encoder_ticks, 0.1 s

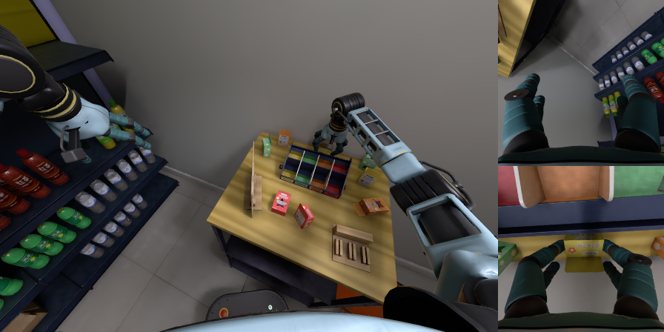R joints 56 38 -42 63 -133 90 134, 612 -379 70, 17 -11 -98, 54 84 0, 45, tips 19 -27 132, 19 35 132, -19 42 131, -19 -42 131. L joints 82 65 -55 120 83 -105 -28, 460 270 292, 34 3 -94, -20 98 -4, 112, tips 19 66 131, 19 -66 131, -19 -66 131, -19 66 131. Torso joints 729. Base. Camera 130 -8 575, 64 -7 -77, -10 -99 0
2685,2482,1571,2770,531,3073,3567,45,19,-27,132,19,35,132,-19,42,131,-19,-42,131,2982,2788,1419,3410,2996,857,1729,112,19,66,131,19,-66,131,-19,-66,131,-19,66,131,729,0,0,2048

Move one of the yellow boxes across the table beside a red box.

2685,2484,1572,2774,532,3075,3569,30,19,-22,132,19,28,132,-19,43,131,-19,-43,131,2982,2788,1419,3409,2995,857,1728,112,19,66,131,19,-66,131,-19,-66,131,-19,66,131,729,0,0,2048
